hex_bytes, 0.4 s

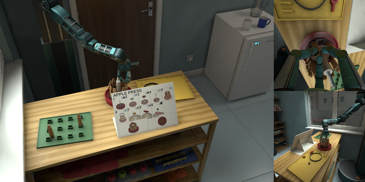R -85 1203 1506, 6 98 -17, -36 -14 -92, 16, tips 0 -16 152, 14 8 152, -15 8 152. Base. Camera 1344, 0 65 76, 100 1 0

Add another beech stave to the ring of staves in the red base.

8178AC60B81A7EB872E31800800800800800800800800800800800800
